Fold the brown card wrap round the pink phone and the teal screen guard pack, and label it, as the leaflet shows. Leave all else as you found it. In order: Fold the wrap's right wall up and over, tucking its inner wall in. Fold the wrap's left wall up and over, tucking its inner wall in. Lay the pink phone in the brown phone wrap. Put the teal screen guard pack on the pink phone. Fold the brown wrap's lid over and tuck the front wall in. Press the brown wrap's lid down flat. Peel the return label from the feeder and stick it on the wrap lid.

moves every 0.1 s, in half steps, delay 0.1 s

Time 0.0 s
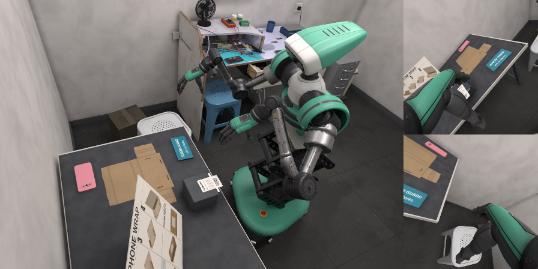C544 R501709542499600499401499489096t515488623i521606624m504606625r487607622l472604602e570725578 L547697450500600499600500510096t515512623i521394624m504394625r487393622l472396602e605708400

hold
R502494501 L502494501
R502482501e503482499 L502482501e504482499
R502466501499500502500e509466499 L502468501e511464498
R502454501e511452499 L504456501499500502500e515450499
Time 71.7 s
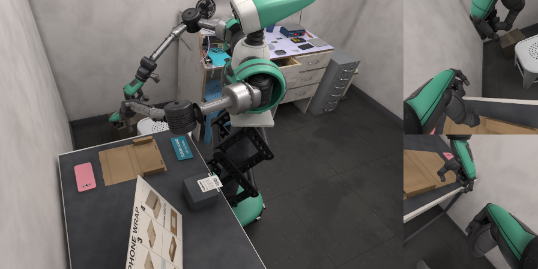C544 R430728531500600500424500435000t521544580i517547624m506543575r490541566l478538559e497644606 L422734491505600496580493440041t515492616i515414618m506457576r490460566l478461559e491650422

Lt500517507i506482507m499460547
Lt500516504i507489504m500447540
Lt502509501m501450519
Lt500504500i503497500m502471503
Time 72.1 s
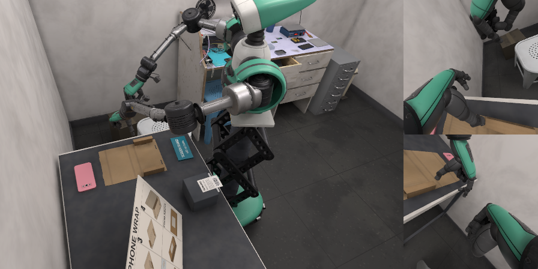C544 R430728531500600500424500435000t521544580i517547624m506543575r490541566l478538559e497644606 L422734491505600496580493440093t516510623i522397625m505407626r490460566l478461559e491650422

Lt499502499m501487499
hold
Lt499501500
L491500482500492500500t500495501i500504500m500505500
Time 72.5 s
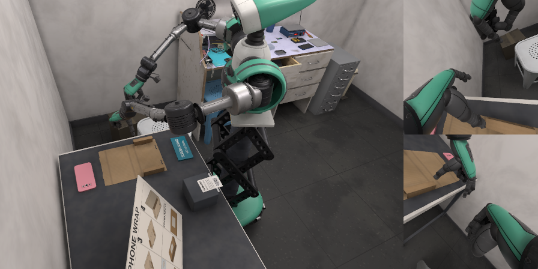C544 R430728531500600500424500435000t521544580i517547624m506543575r490541566l478538559e497644606 L422733491505600496580493440096t515512623i524396625m506394625r490460566l478461559e491650422

L470500439499470502500t500490503i500502501m500503501r500500499
L453500403499450504500t500495501i500499500m500501500
L447502389501444504500t500496501i500497499m500501500
L447502389501444504500t500490501i500502500m500506500r500500499l501500499e508500484
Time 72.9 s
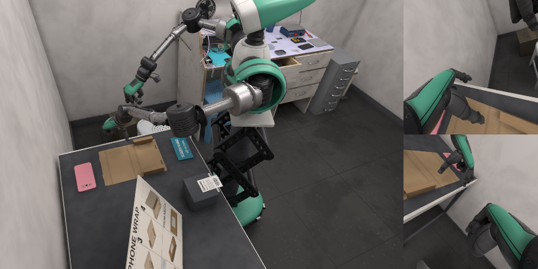C544 R430728531500600500424500435000t521544580i517547624m506543575r490541566l478538559e497644606 L413734474504600498594495467093t515505625i523398625m506397625r490460566l478461559e494650417

L447502389499444504500t500502500i501500500m500501500r500500501l501500500e505498491
L445500390499444504500i500501500m500501500r500500501e503504499
L446502388499444504500l500500501e498510506
L446500388498444506500e493512514
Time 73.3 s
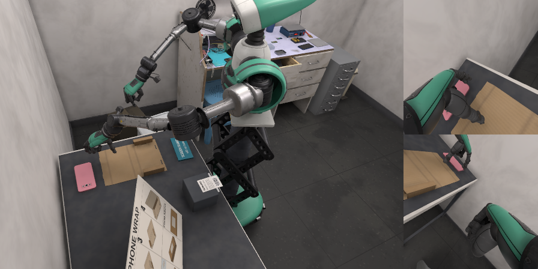C544 R430728531500600500424500435000t521544580i517547624m506543575r490541566l478538559e497644606 L401734450502600500600498509092t515506625i524400626m506400625r490460566l479461559e495651416

L446502388498444506500e488518528
L455502408499452504500e486518535
L477502452499474502500
hold
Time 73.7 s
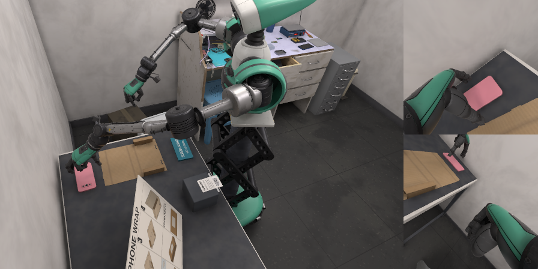C544 R430728531500600500424500435000t521544580i517547624m506543575r490541566l478538559e497644606 L392734431499600500592500540092t515507625i523400626m506400625r490460566l479461560e492654421

L499498502
hold
L498508499
L490530492
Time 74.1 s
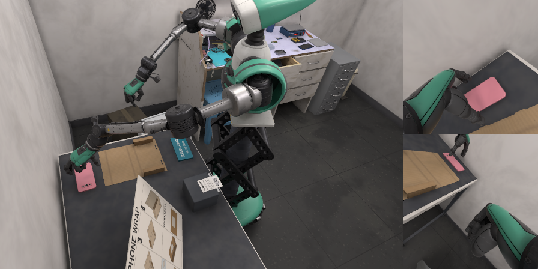C544 R430728531500600500424500435000t521544580i517547624m506543575r490541566l478538559e497644606 L392734431499600500592501540092t515507625i523400626m506400625r490460566l479461560e492655422

L487548489
L488550492
L491542495
L496532499
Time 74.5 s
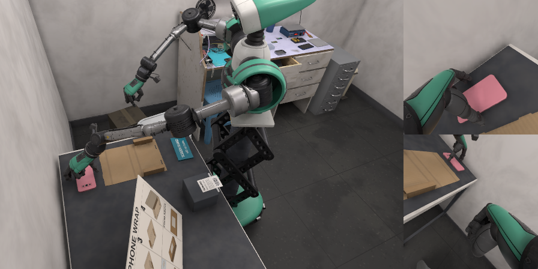C544 R430728531500600500424500435000t521544580i517547624m506543575r490541566l478538559e497644606 L389744429500600500592500540092t515507625i523400626m506400625r490460566l479461560e491663433

L500522500499498502500
L502514501
hold
Lm500498501
